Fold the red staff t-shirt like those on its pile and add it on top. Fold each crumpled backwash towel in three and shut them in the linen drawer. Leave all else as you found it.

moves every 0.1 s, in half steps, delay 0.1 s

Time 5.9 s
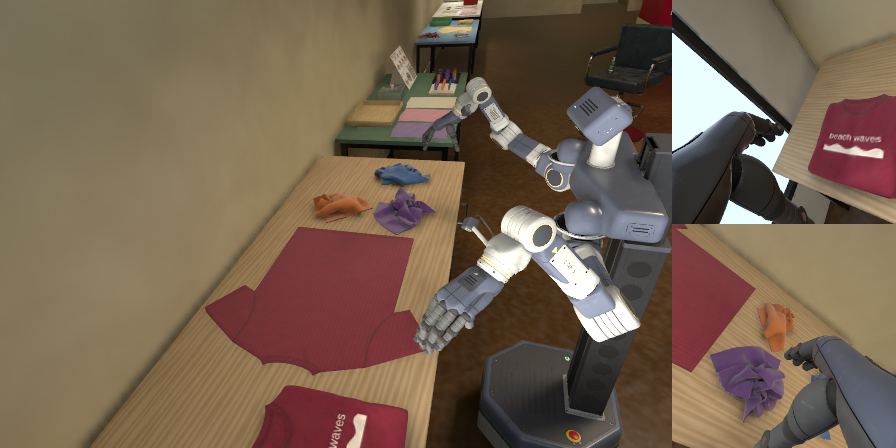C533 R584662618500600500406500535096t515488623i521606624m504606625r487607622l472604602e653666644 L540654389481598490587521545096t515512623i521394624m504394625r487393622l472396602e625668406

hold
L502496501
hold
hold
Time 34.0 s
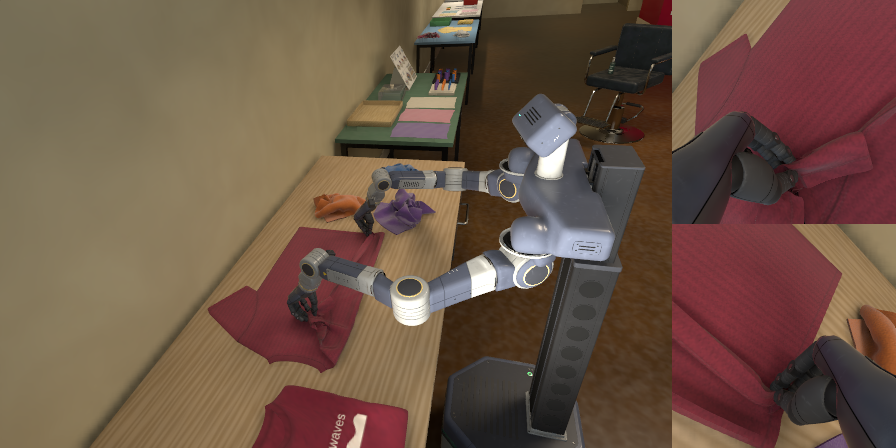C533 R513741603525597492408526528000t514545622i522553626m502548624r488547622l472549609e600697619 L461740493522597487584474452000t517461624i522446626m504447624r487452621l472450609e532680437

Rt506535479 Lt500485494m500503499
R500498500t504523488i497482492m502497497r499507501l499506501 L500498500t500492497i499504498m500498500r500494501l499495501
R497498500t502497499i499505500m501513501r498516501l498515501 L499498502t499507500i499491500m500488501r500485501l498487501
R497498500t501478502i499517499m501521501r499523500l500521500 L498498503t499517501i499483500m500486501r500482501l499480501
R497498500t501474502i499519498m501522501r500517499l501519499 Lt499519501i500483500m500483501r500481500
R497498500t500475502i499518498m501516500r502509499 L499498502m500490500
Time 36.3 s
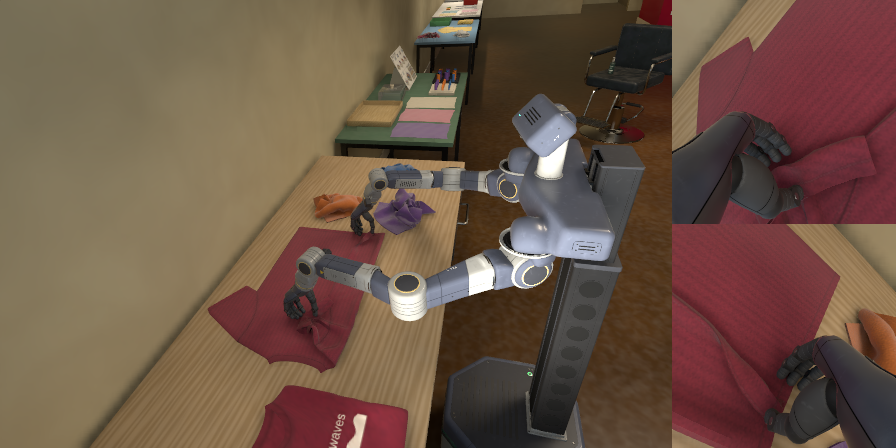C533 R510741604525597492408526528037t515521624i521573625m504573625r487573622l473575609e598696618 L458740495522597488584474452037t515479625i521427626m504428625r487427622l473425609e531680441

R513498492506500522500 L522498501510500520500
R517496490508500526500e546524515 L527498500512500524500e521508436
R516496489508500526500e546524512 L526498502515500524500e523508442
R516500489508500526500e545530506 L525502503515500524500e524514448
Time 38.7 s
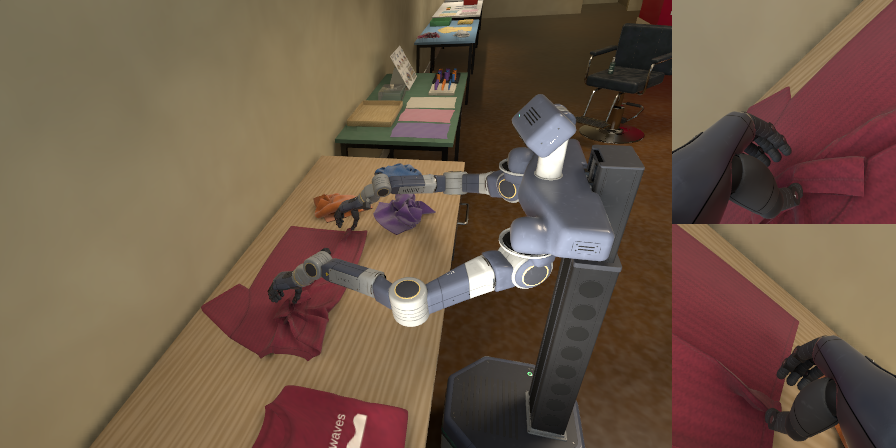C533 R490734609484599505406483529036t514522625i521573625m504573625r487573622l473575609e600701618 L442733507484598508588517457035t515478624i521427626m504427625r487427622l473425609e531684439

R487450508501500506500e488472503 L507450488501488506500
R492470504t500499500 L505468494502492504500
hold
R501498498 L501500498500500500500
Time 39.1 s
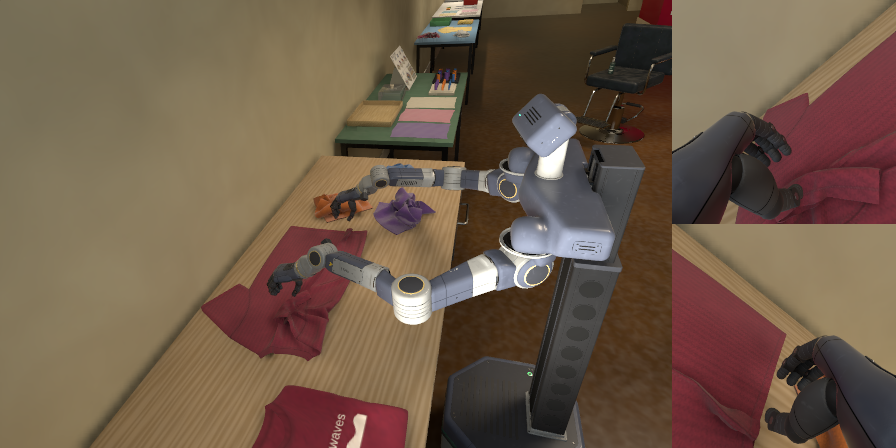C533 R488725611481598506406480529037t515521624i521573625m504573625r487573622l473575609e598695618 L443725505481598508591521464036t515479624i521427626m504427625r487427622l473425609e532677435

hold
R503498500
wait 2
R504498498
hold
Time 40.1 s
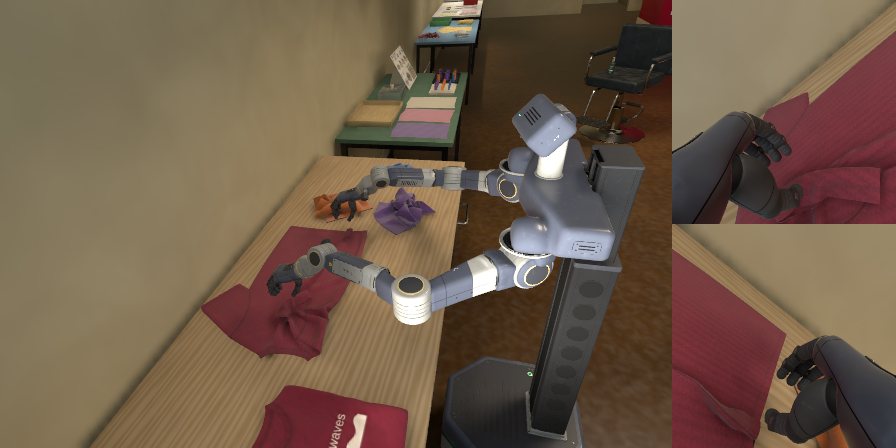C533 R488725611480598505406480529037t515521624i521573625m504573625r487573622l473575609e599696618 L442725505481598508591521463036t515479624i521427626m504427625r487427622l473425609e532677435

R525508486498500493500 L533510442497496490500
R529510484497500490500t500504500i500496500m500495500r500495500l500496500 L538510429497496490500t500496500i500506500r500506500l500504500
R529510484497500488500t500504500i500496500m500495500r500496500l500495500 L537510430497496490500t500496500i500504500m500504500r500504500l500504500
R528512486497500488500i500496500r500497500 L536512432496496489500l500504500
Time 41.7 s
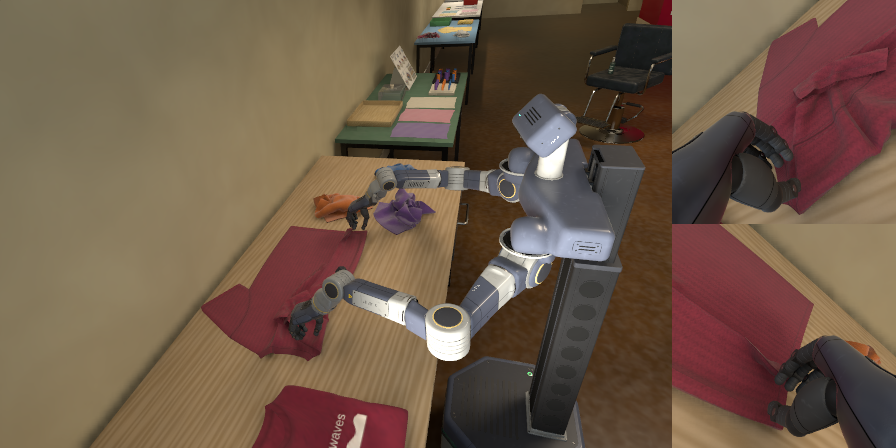C533 R503733602500600499404500529021t515529624i521565625m504565625r487565622l473567610e602697620 L462733467500600500595500470021t515471625i521435625m504435626r487435622l473432609e547677408

R501514506 L506514502500500500500m500500499
R498522509 L510522503
R497524510 L509524502
R498524509 L509522502
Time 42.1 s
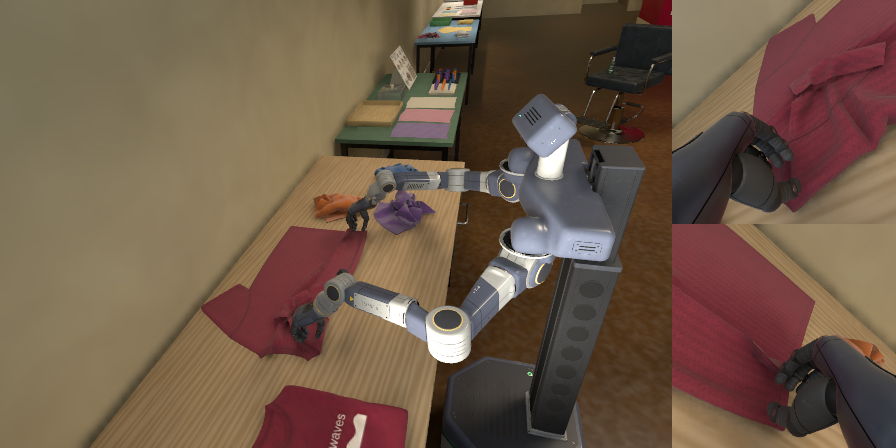C533 R503736604500600499404500529021t515529624i521565625m504565625r487565622l473567610e602698620 L463736468500600500596500471021t515471625i521435625m504435625r487435622l473432609e547678407

R498524509 L509522502
R500520507 L507520500
R500512503 L504514501
R502508501 L503510500
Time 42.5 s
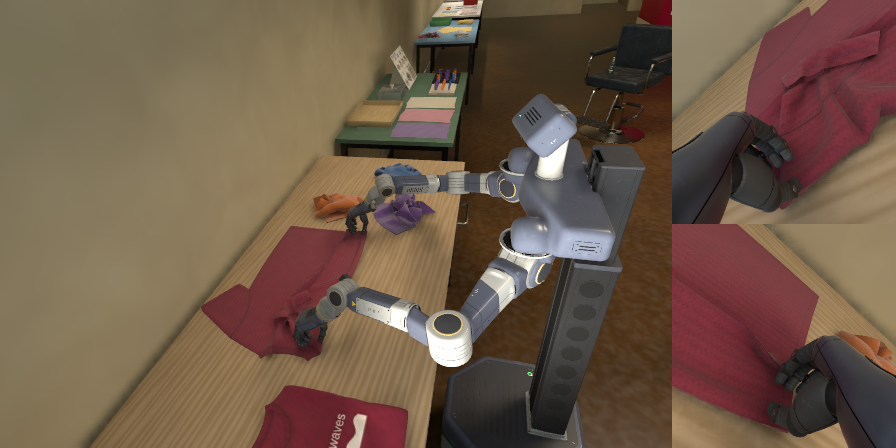C533 R502741605500600499404500529021t515529624i521565625m504565625r487565622l473567610e603701619 L464741468500600500596500471021t515471625i521435625m504435625r487435622l473432609e548681407

R503510500 L503508500
R503510500 L503508500
R503508500 L501510498
R503506500 L500508500
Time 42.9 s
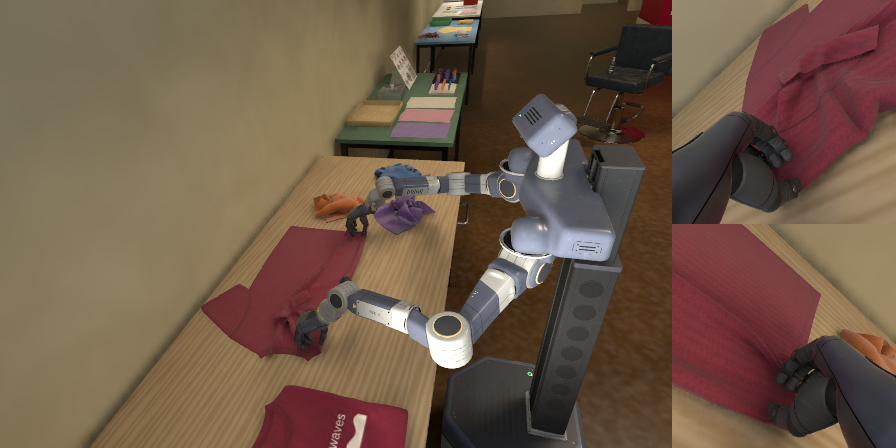C533 R502743605500600499404500529021t515529624i521565625m504565625r487565622l473567610e603702618 L465743468500600500596500471021t515471625i521435625m504435625r487435622l473432609e548682407

hold
Lt500499499
Lm500500501
Rt499500500 L503502500
R503504500i500500501 L504502498m500499501
R514504495m501500501 L512502491
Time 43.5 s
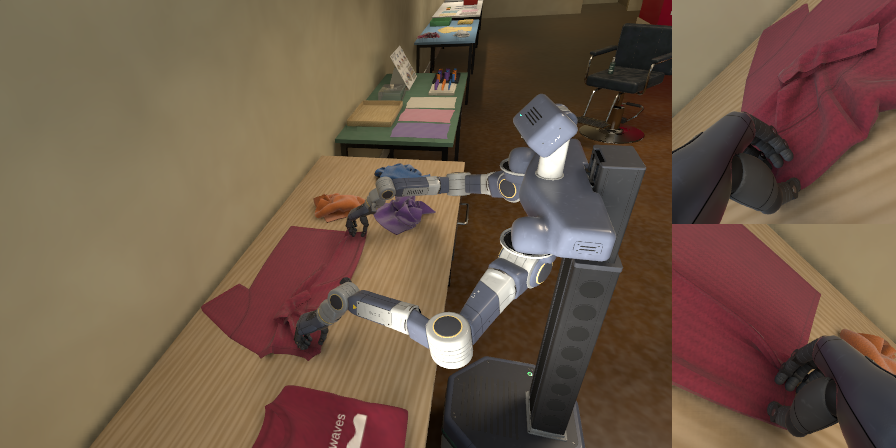C533 R502743605500600499404500529021t515529624i521565625m504565625r487565622l473567610e603702618 L464743468500600500596500471020t515471624i521436625m504436625r487435622l473432609e548683407

R524504491 L522502481t499500500
R532504487e520506507 L526502475
R532506487t500498500e520504507 L526504475
R532506487i500499499 L525504476
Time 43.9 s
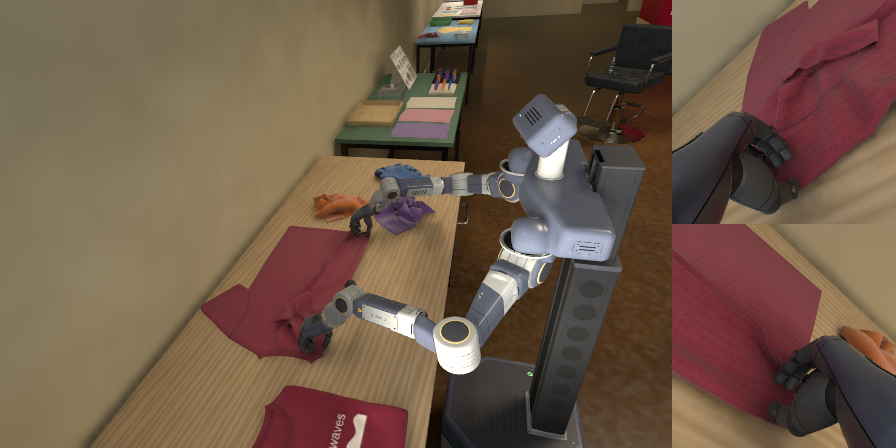C533 R507743603499600500404499529021t515530624i521565626m505565626r487565622l473567610e606703619 L468743464500600500596501471021t515471624i521435625m504435626r487435622l473432609e551683404

R532506487m499499500 L525502476t500500501e519494482
R531506485 L525502476
R531504485t500499501i500499500 L528502476
R532504487 L528504476
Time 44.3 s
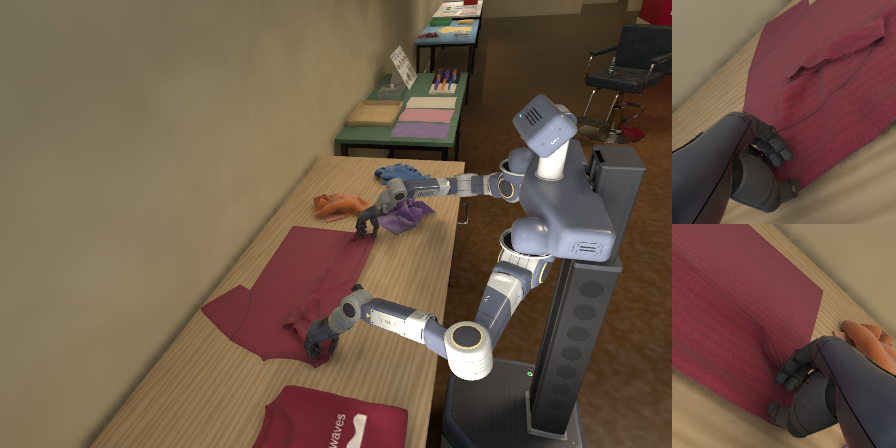C533 R512743601499600500404499529021t515529624i521565625m504565625r487565622l473567610e611705620 L473743459499600500596501471021t514471625i521435625m504434626r487435622l473432609e556682399

R532504487 L528504476m500501499
R535506486 L530502480
R540506487t500498500e525506503 L535502483t501501500
R542504487e526504505 L538502486m500501500
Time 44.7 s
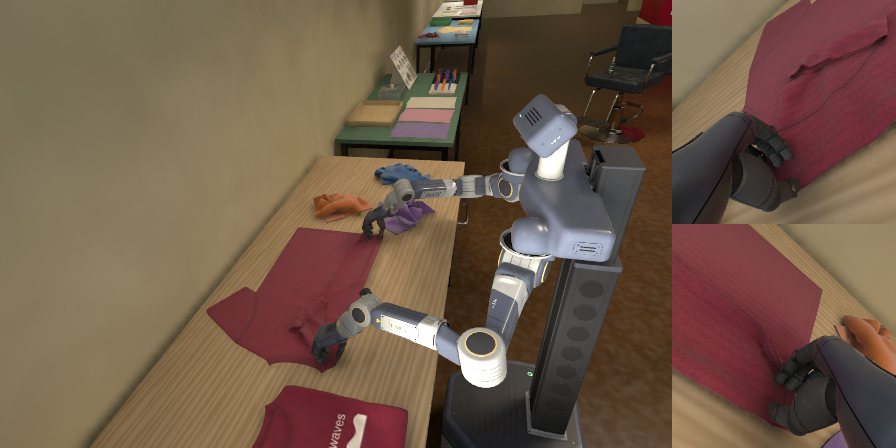C533 R519743598499600500404499529020t515530625i521565626m504565625r487565622l473567610e616708621 L479743455499600500596501471021t515471625i521435625m504435625r487435622l473432609e562683395

R544504485i500499499e526508502 L539502484
R542506484e527510500 L539502484
R541504485 L538502486i501501500
R542504487i500499500m501500500 L538502486
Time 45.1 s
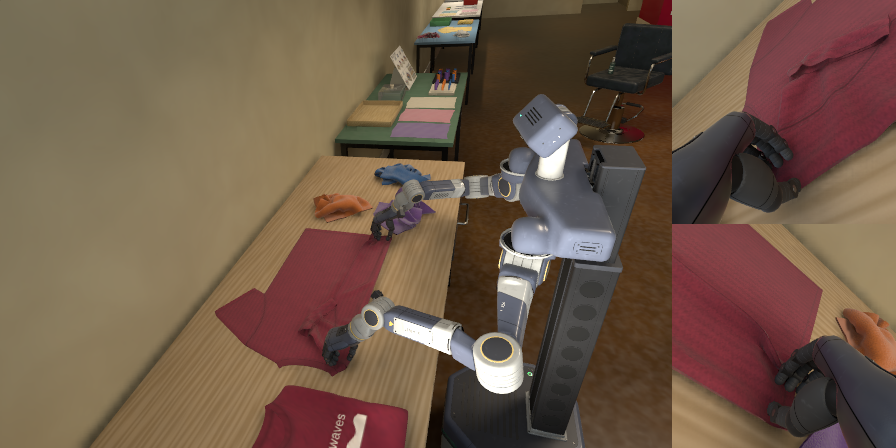C533 R527743595499600499404499529021t515529624i521564625m504564625r487565622l473567610e622709622 L486743452499600500596501471021t515471625i521435625m504435625r487435622l473432609e569683391

R542504487 L538502486i500502500e528494486
R542504487 L539502484e531492485
R542504487 L539502484m500500501e532498487
R541504485 L540504487e531498488
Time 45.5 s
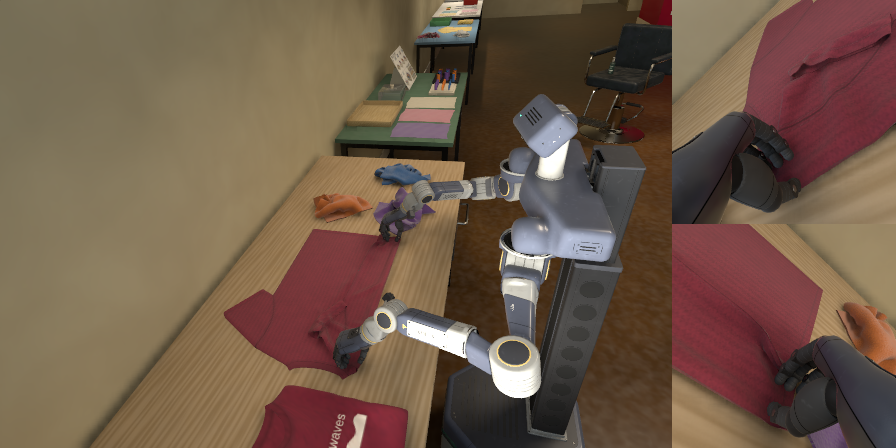C533 R536743593499600499404499529021t515529624i521564625m505565625r487565622l473567610e628711621 L494743449500600500596501471021t515471625i521435626m504436625r487435622l473432609e576682388

R541504485 L540502487
R541504485m499500500 L538502486
R542504487i500500501 L538504486
R544504485 L538504486
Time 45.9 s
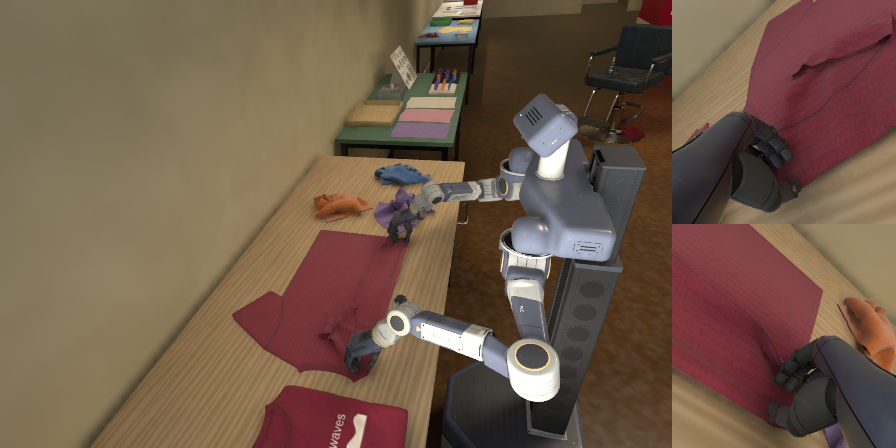C533 R544743590499600500404499529021t515529624i521564625m504565625r487565622l473567610e635713621 L501743446499600500596501471021t515471625i521435626m504436626r487435622l473432609e583682385

R541504485 L538502486m501500500
R524504491 L524502491
R510504497 Lm500500499
L503504500
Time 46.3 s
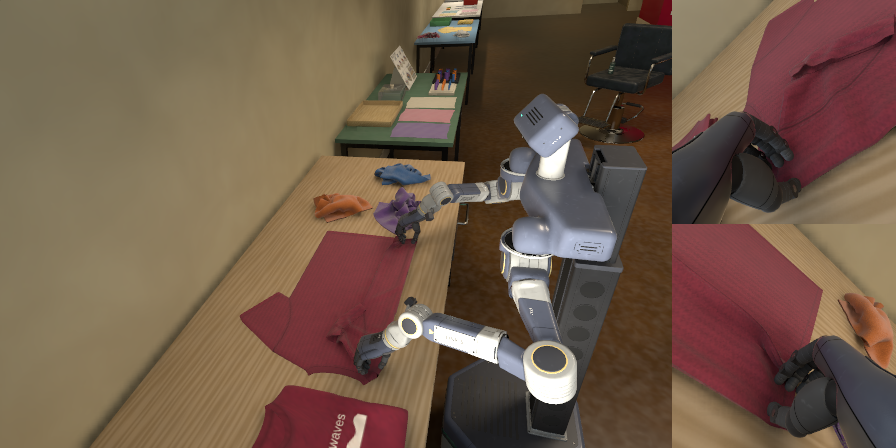C533 R550743587499600499404499530021t515529624i521565626m504565625r487565622l473567610e640715619 L507743444499600500596501471021t515471625i521435626m505436626r487435622l473432609e590682383

Ri500499499
hold
Ri500500499m500501500 Lm500499500r500499500
R504496498t499489501i500510500m501511501r500509500l500509500e495490506 L503494500t500508499i499491499m500489500r500491500l500492500
R504480498t499483500i499516499m501516500r500512500l500512500 L503478500t500512500i499485499m500483500r501489500l500488500
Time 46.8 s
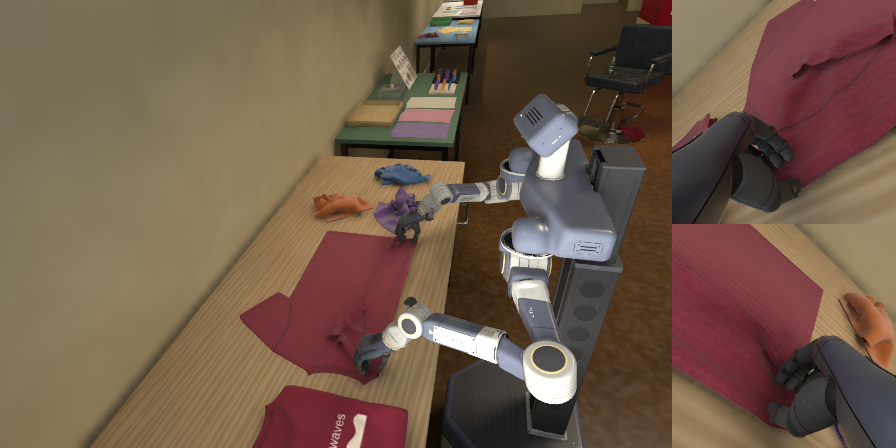C533 R550743587499600499404500530022t515528624i521565625m504565625r487566622l473568610e640715619 L507743444500600500596500471021t515472625i521435626m504435625r487435622l473432609e590682383

R503468500t499482500i499515500m501517500 L503466500i499484499m500487501r501489500
R503464500t500493499i500506500m500507499 L503464500i500493500m500496500e500472497
R491466506t501501500i501499501m499499500 L490464510500504500500i501500501e482470501
R474468511t501505500 L470466530500510500500m500502500
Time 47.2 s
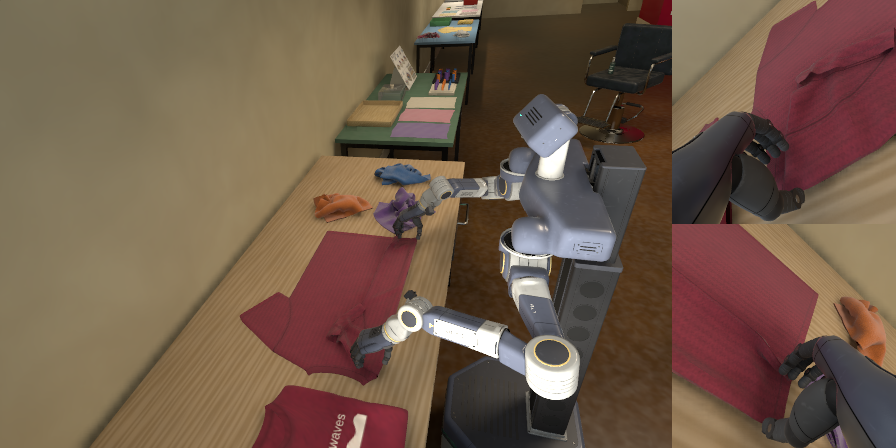C533 R550737587500600499404500529054t514512624i521580625m505581625r487577622l472579610e638711621 L507737444500600500596500470047t515483625i520420625m504422625r488423622l473421609e590677383

R464468515i500498500m500497500 L457468541500512500500
R459468515 L455470544500514500500i500501500
R462468514 L456468542500514500500
R465468514 L456466542500514500500
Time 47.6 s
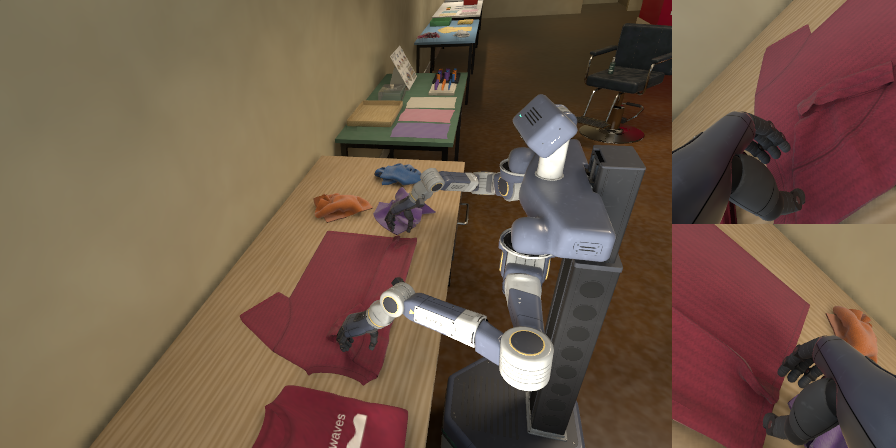C533 R541730590500600499404500529046t515516625i521577625m504578625r487577622l472579610e630707624 L497730453501600500592500461046t515484625i521423626m504423625r488422622l473421609e579674386

R464468515e464470508 L456466542502514501500e443484527
R462468514 L456468542502514501500
R473476510 L469476529499510502500
R489490504 L488490513
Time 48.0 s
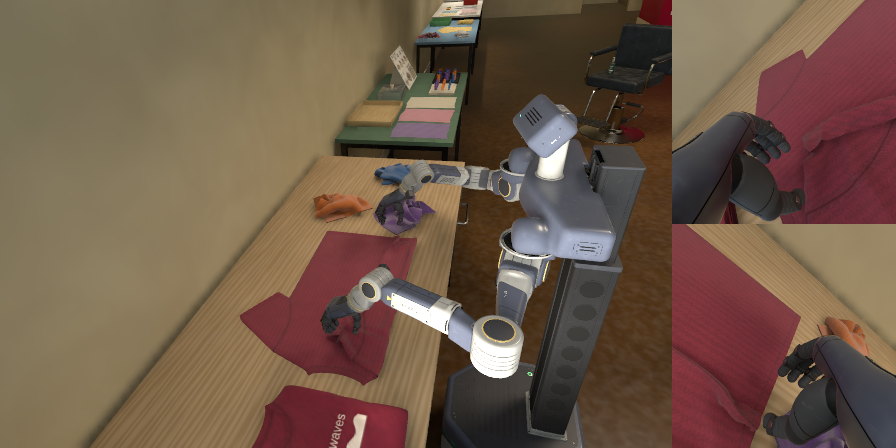C533 R533723594500600499404500529046t515516625i521577625m504578625r487577622l472579610e622701626 L488723462501600500588500452046t515484625i521423626m504423625r488422622l473420609e566671392

hold
hold
hold
hold
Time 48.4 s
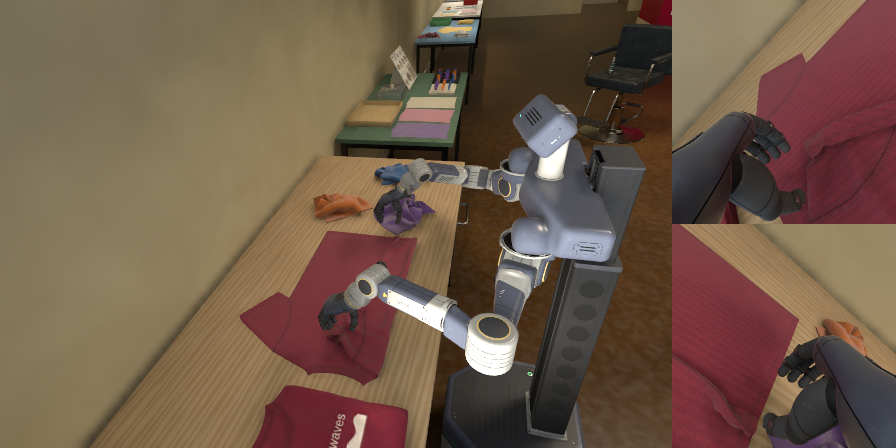C533 R532722594500600499404500529046t515516625i521577625m504578625r487577622l472579610e620700626 L487722462500600500587500451046t515484625i521423626m504423625r488422622l473420609e564671393

hold
R502502501 L500500500
R502502501
hold
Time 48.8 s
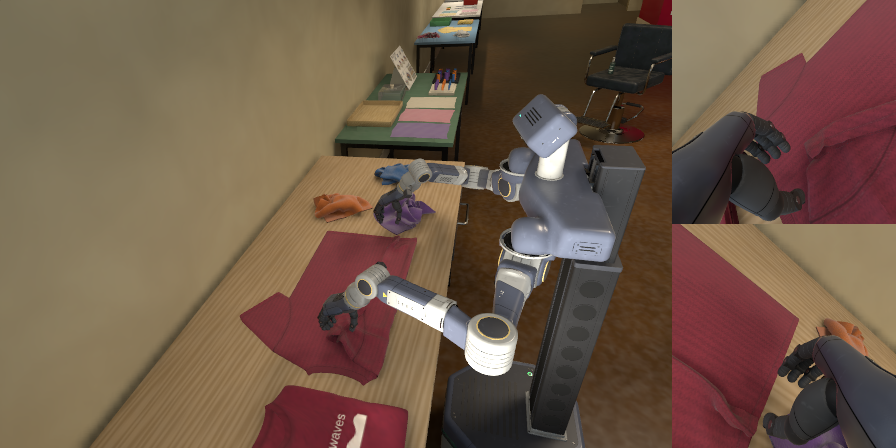C533 R532723594500600499404500529046t515516625i521577625m504578625r487577622l472579610e620700626 L486723462500600500587500451046t515484625i521423626m504423625r488422622l473420609e564671393

hold
B501500500
B508500500
B520500500
B532500500
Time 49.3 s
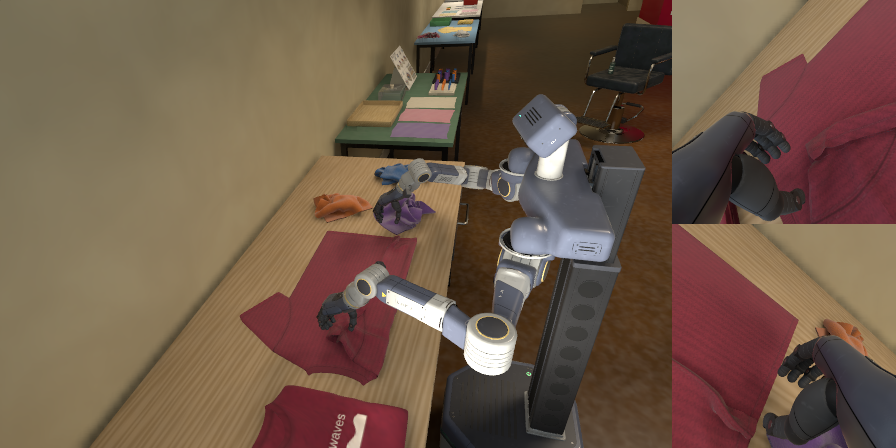C533 R531722594499600499404500529046t515516625i521577625m504578625r487577622l472579610e619700626 L485722463500600500587500451046t515484625i521423626m504423625r488422622l473420609e563671393

B541500500
L496504502 B547500501
B549501501
B546501500
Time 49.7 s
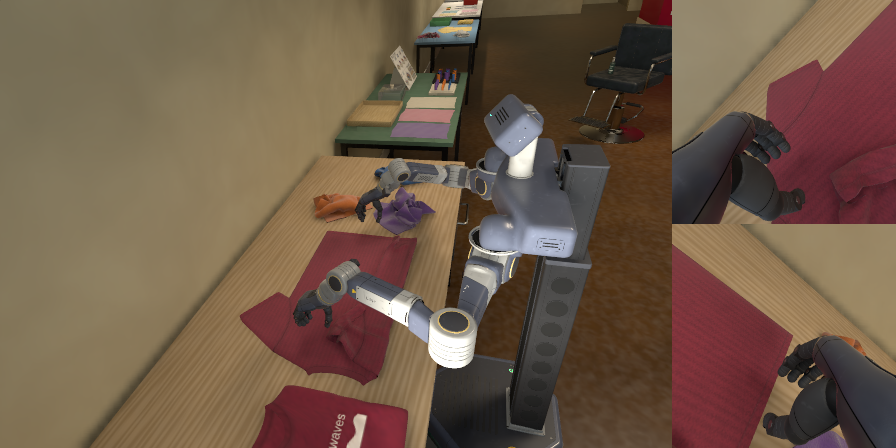C533 R512723600500600499404500529046t515516625i521577625m504578625r487577622l472579610e603700631 L466723468500600500587500451046t515484625i521423626m504423625r488422622l473420609e547671399

B539500500
B529500500
B517500500
hold
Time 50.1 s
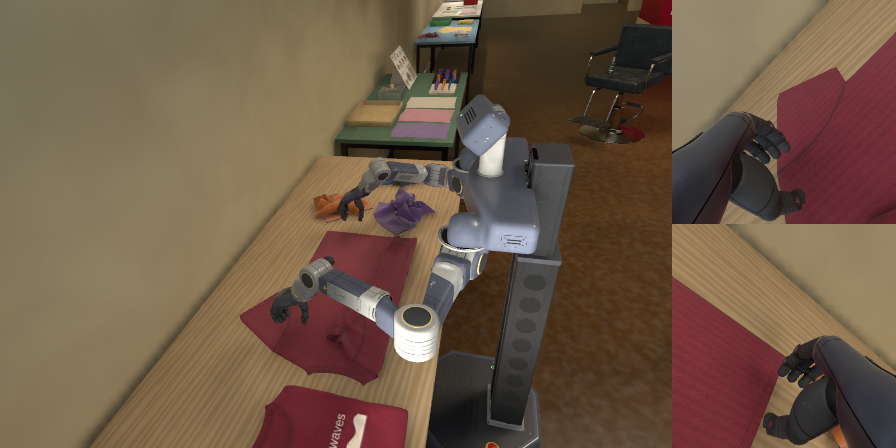C533 R497723605500600499404500529046t515516625i521577625m504578625r487577622l472579610e586700636 L451723473501600500587499451046t515484625i521423626m504423625r488422622l473420609e531671403

hold
hold
hold
hold
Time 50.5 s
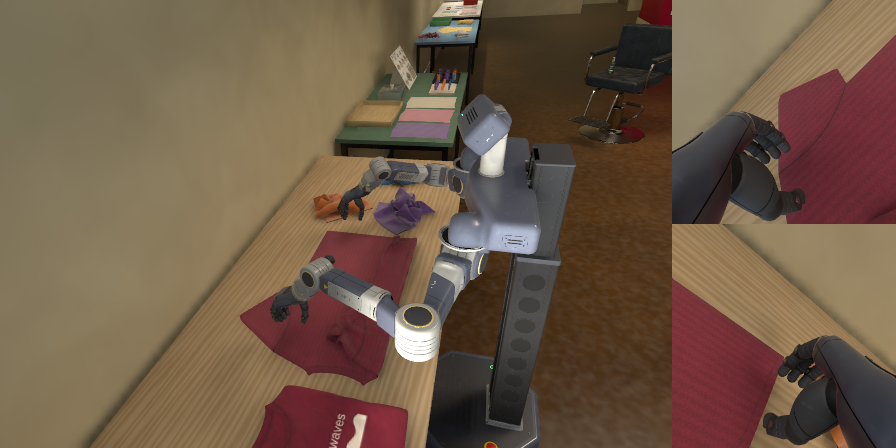C533 R498723604500600499404500529046t515516625i521577625m504578625r487577622l472579610e585700636 L452722473500600500587500451046t515484625i521423626m504423625r488422622l473420609e529671403

hold
hold
hold
hold
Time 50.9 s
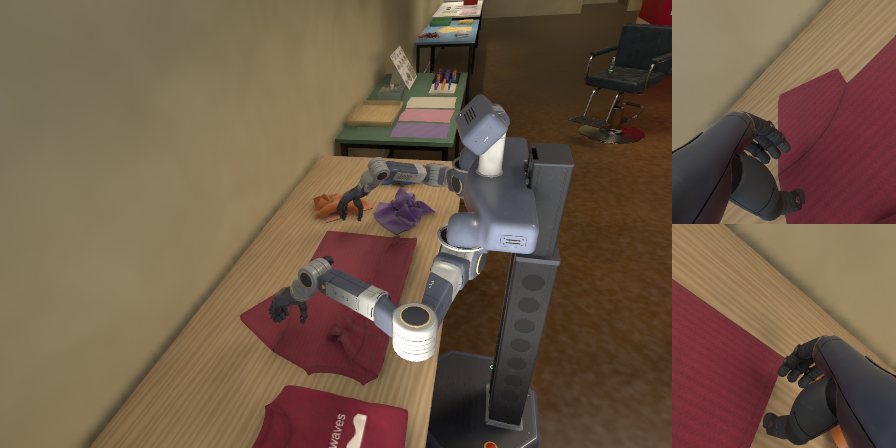C533 R497723605500600499404500529046t515516625i521577625m504578625r487577622l472579610e585700636 L451723473500600500587500451046t515484625i521423626m504423625r488422622l473420609e529671404

hold
R486508505 L477508520500506500500
R474514508 L453514543500514500500
R470518510 L445518551500516500500
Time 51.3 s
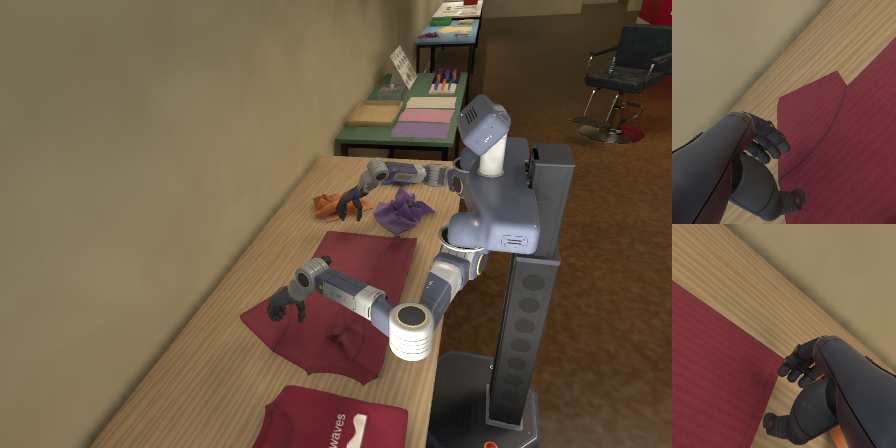C533 R495724605500600499404500529046t515516625i521577625m504578625r487577622l472579610e584700636 L448724476500600500586500449046t515484625i521423626m504423625r488422622l473420609e527672405

R470518513 L446518549500516500500e444518548
R472516511 L447516548500516503500e447514551
R473516510502500501500 L447516548500516503500e448518556
R471516509 L447516548500516500500e448520563
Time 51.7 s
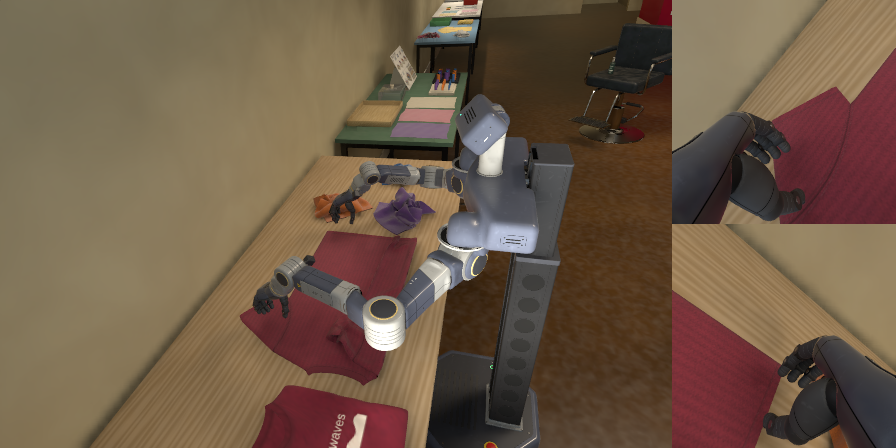C533 R488728608500600499404500529046t515516625i521577625m504578625r487577622l472579610e581701635 L435728487500600500579500438046t515484625i521423626m504423625r488422622l473420609e514676416

R470516510 L446516549500516500500e451522569
R470516510 L446516549500516503500e457522571
R473518510 L447516548500516503500e461520576
R473518510 L445516547500516503500e460516587
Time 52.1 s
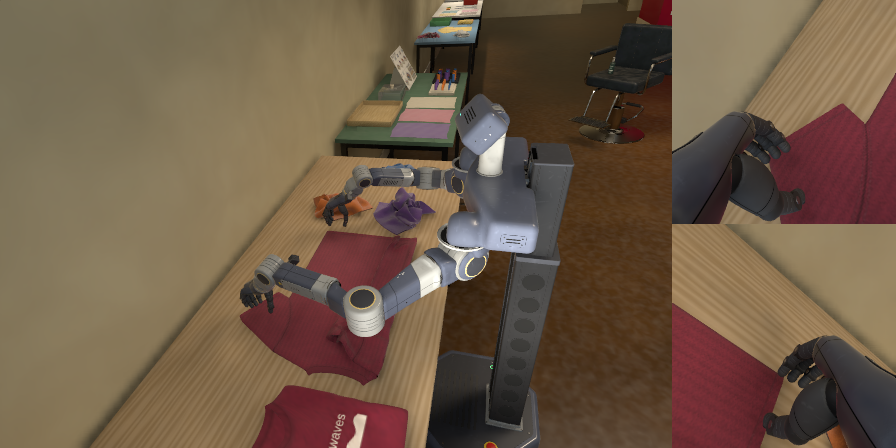C533 R481732610500600500404500529046t515516625i521577625m504578625r487577622l472579610e577701633 L423732498500600500570500429046t515484625i521423626m504423625r488422622l473420609e504680430

R473516510 L449516545502514501500e464512593
R484508505 L473508527
L494502508499502502500
hold
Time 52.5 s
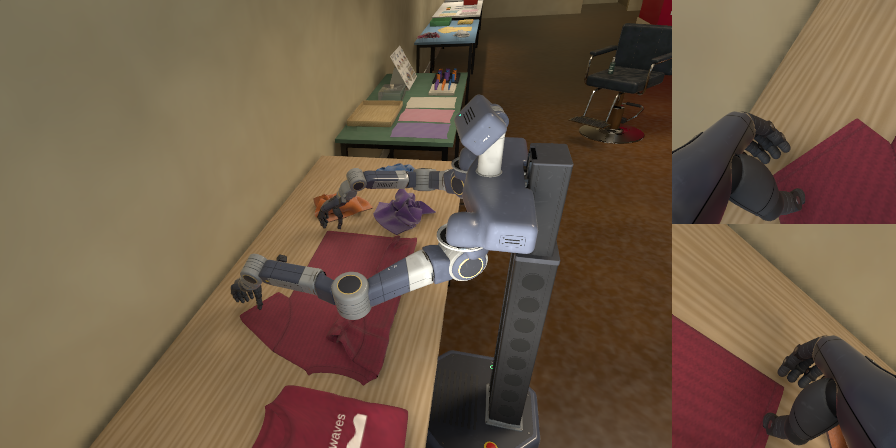C533 R476735612500600500404500529046t515516625i521577625m504578625r487577622l472579610e573702632 L414735506501600500564500423046t515484625i521423626m504423625r488422622l473420609e497683446

hold
hold
hold
R502514501 L504512498
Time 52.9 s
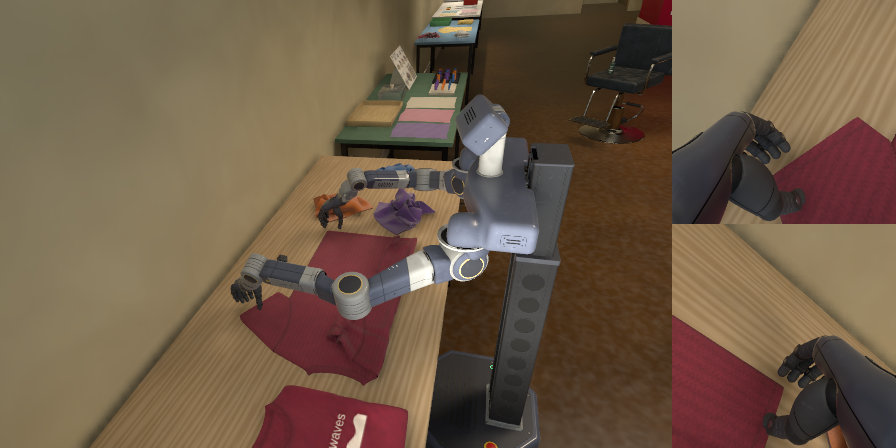C533 R476735612500600500404500529046t515516625i521577625m504578625r487577622l472579610e573702632 L414735505500600500564500423046t515484625i521423626m504423625r488422622l473420609e497682447

R503526500 L506524495
R504530498 L508530493
R503528500 L506528495
R503520500 L505520496
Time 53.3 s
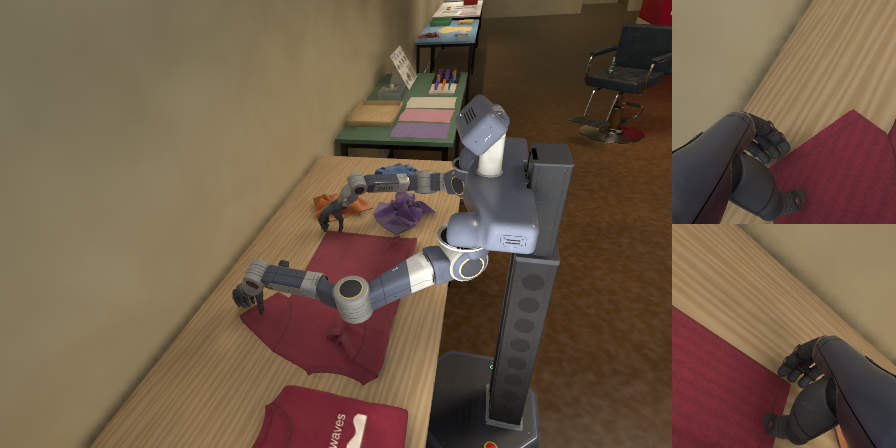C533 R476741611500600500404500529046t515516625i521577625m504578625r487577622l472579610e574705631 L415740504500600500564500423046t515484625i521423626m504423625r488422622l473420609e498685446

R503510500 L504512498
R501506498e497496500 L503506500
R501508498 L503506500
R503506500 L503506500
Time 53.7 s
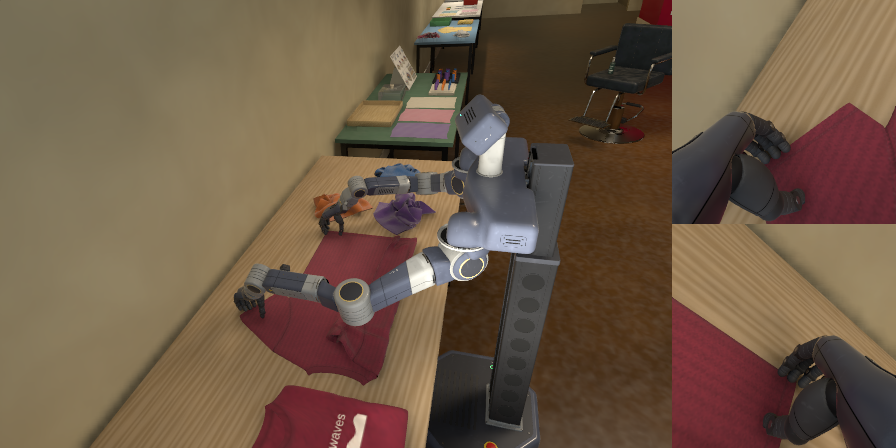C533 R476743612500600500404500529046t515516625i521577625m504578625r487577622l472579610e575706631 L415743504500600500564500423046t515484625i521423626m504423625r488422622l473420609e498687446

R503506500 L503506500
hold
hold
R503506500t500508500i500492500m500492500r500492500l500493500 L504506498t500491500i500509500m500508500r500509500l500508500
R507506498t500512500i500488500m500489500r500488500l500489500 L505506496t500488500i500512500m500512500r500512500l500511500
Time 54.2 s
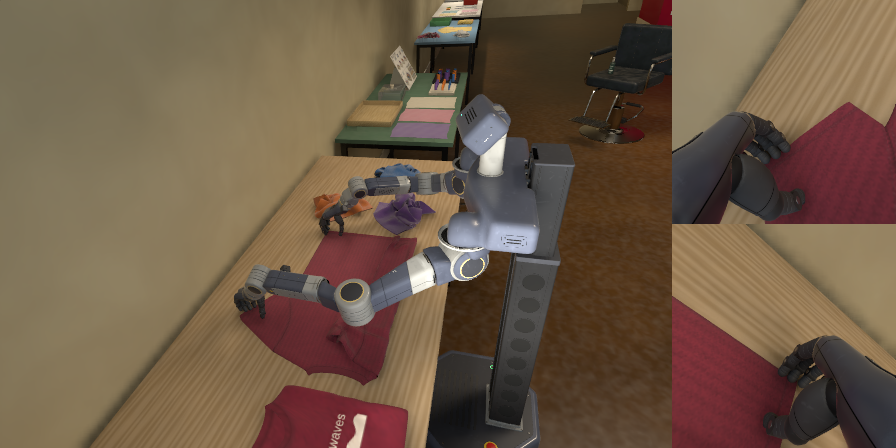C533 R476744612500600500404500529046t515517625i521577625m504578625r487577622l472579610e575706631 L415744504500600500564500423046t515484625i521423625m504423625r488422622l473420609e498688446

Ri500488500m500489500r500488500 L506504495t500487500i500513500m500512500r500513500l500511500
R507506498t500512500m500489500r500495500l500490500 L506506495t500497500i500503500m500502500r500506500
Rt500505499i500495500m500496500r500495500l500495500 L505506494t500492498i500505499m500502500r500506500l500506500
R506506499t500506499i500496500m500496500l500496500 L505506494t501485496i500508498m500504499r500505500l500506500
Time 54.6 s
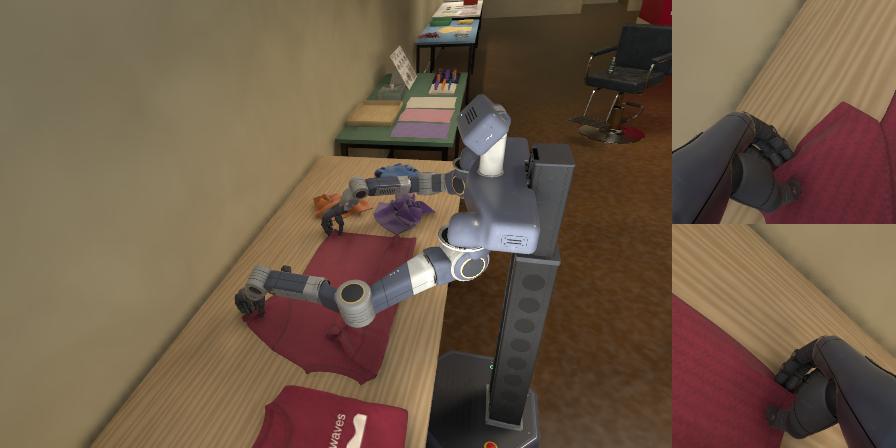C533 R477744611500600500404500529025t515526625i521565625m504566625r487565622l472568610e576706631 L416744504499600500564501423023t515473625i521434626m504434625r488435622l473432609e498688445

R507506498t501508498i500496499r500493500l500495500 L506506495t501482494i499511497
R508506499t502523492i500489496m500494498 L508504493t501487496m500504499
R508504499t505535485i499483493m500491496r500496500 L508502493t501493498i500505499m500503500r500502500l500502500
R507504498t504529487r500498500l500498500 L506502495
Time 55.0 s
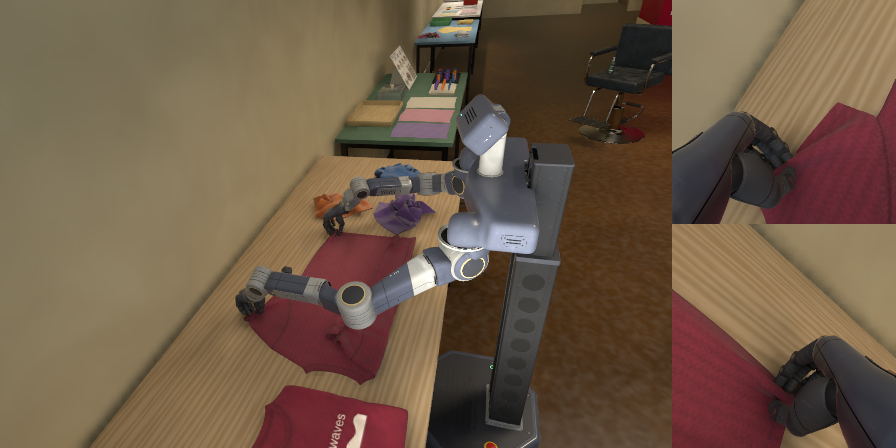C533 R478744611500600500404500529010t515535623i521559624m504561625r487559622l472561610e577707631 L416744503500600500564500423003t516458620i520442623m504438624r488440622l472438609e499688443

R507502498t503519492i499489496m500495498r500498500l500498500 L506502495t500496499i500504499m500502500r500502500l500502500
R507502498t502515494i500491497m500495499r500498500 L508502493t500495499i500505499m500503500r500502500l500503500
R506502499t502510496i500492498m500496499r500498500l500498500 Lt500496499i500504499r500502500
Rt501505499i500494499m500497500r500498500l500498500 Lt500498500m500502500
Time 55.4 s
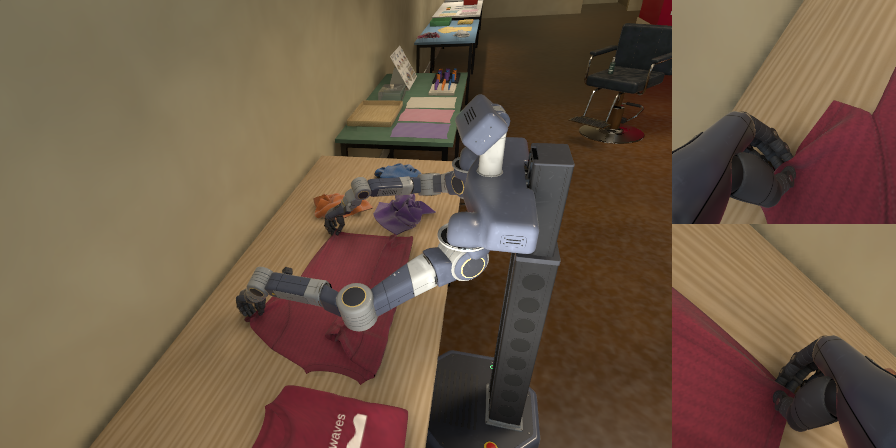C533 R479744610500600500404500529001t515543621i520558624m504559624r487557622l472559610e578707631 L417744502500600500564500423001t516457621i521443624m504440624r488442622l472440609e500688442

Rt500502500i500495499r500498500l500498500 Lt500500501i500503500m500501500r500502500l500502500
Rt500500501i500497499m500498500r500498500l500498500 Lt499502501i500502500
Rt500499501i500497500r500498500l501498500 Lt499503501i500501500r499502500l500502500
Rt501504499i500495499m500497500 Lt500497499i500504499m500502500r500502500l500502500
Rt501510496i500492498m500496499 Lt501491497i499507498m500503499
R506504499t501511496i500491497m500495499r500499500l500499500 L505504496t501489496m500503499
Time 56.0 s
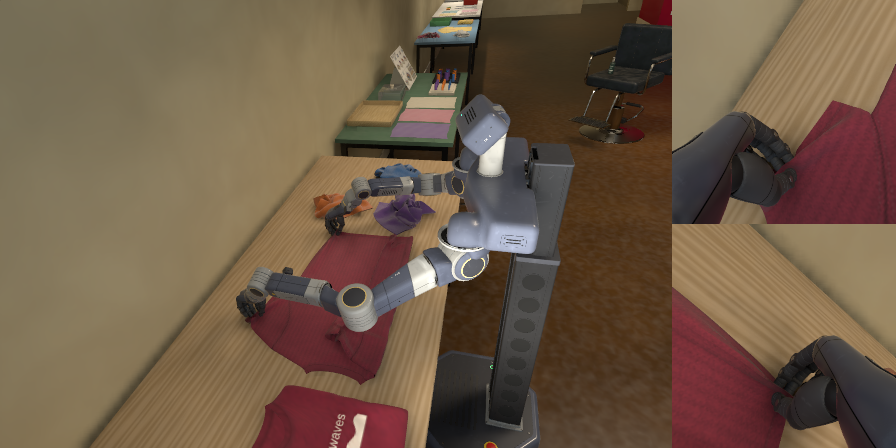C533 R479744610499600500404500529002t515540623i520557625m504557625r487553622l473555610e578707631 L417744502500600500564500423002t516460622i521444624m504442624r487446622l472444609e500688442

Rt501511496 Li499507498m500503499
Rr500499500 L504504495t501489496r500501499l500501500
R504504498t501512496r500499500l500499500 Lm500503499
Li500508497
Lm500503499r500501500
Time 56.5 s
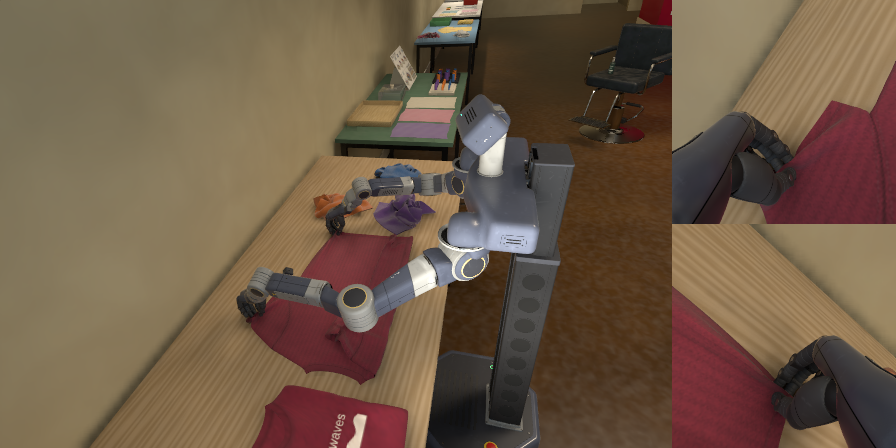C533 R480744610499600500404499529001t516541623i521557625m503556625r487552622l473554610e578707631 L417744501500600500564501423000t516458622i520444625m504444624r488447621l472446609e500688441

Ri499491497m501495498r500499500l500499500
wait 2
R503500500500500500500i500490497 L507492498500498500500
R506494499502500501500t501512495 L511474496502492501500
R508486499502500504500 L514458495502490501500e506474475
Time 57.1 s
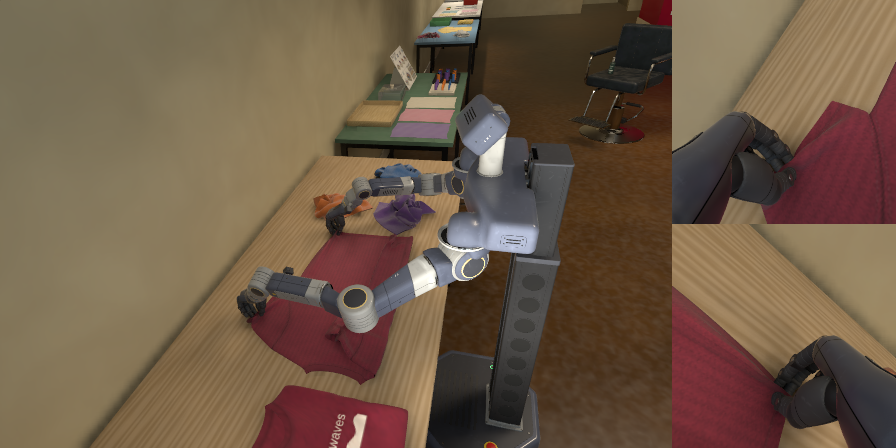C533 R480744610499600500404499529001t516541623i521557625m504556625r487551622l472553610e578707631 L418743501500600500565501424000t516459622i521444625m504444624r488448621l472446609e500688441

R508482499501500506500t501513495m500495498r500499500 L515452494502490501500e505468476
R507482498501500506500l500499500 L516454495503490502500
R507486498502500504500 L521460496503490502500
R508488499502500504500 L523466492503490502500
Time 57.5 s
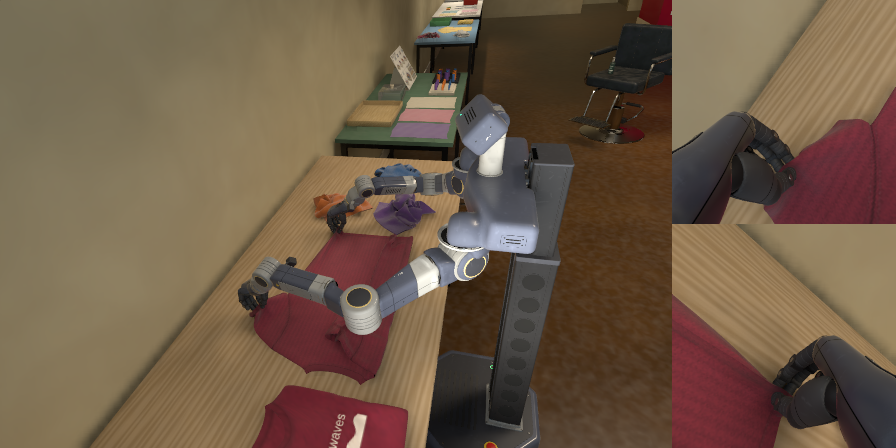C533 R481741610496600501404495529000t516541623i521556626m504556625r487550622l472553610e580707632 L421733500498600502571503430000t516459622i521444625m504444624r488448621l472446609e502682434

R508488499502502504500 L523466492500490503500
R510488497502500504500 L525464493500490503500
R510488497501500506500 L525464493503490502500
R510490497 L526466492503490502500e516476475
